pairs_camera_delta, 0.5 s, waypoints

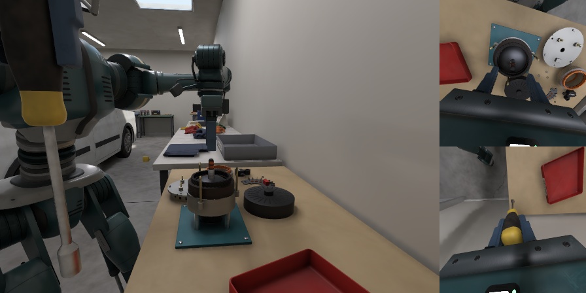R -126 -67 146, 0 98 21, 96 -6 28, 29. L -24 -8 560, 0 98 20, -11 -20 97, 60. Base. Camera 327, 0 -98 -19

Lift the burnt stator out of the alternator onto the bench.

R: position x=+0 y=-1 z=+0 grip=-29 | L: position x=+0 y=+44 z=+9 rotation rx=-0.1 ry=+0.0 rz=-0.1
